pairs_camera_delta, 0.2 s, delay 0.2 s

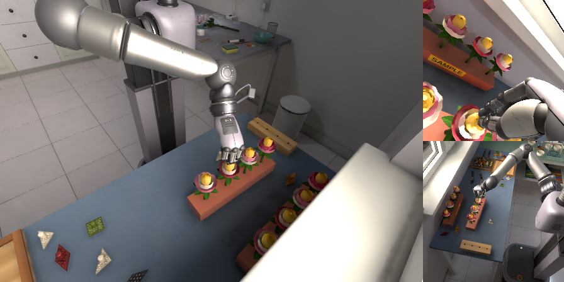R 48 45 521, -5 71 70, 26 69 -68, 0, tips 14 37 104, 20 44 106, 5 39 105, -9 36 49. Base. Camera 549, 6 -71 -70

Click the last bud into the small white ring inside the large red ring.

position x=+0 y=-2 z=-2 rotation rx=+0.0 ry=-0.1 rz=+0.1 grip=+1 thumb thumb_x=+0 thumb_y=+7 thumb_z=-3 index index_x=-1 index_y=-4 index_z=-2 middle middle_x=+0 middle_y=-1 middle_z=-2 ring ring_x=+0 ring_y=-1 ring_z=+1 | base forward=+0 left=+0 turn_left=+0.0
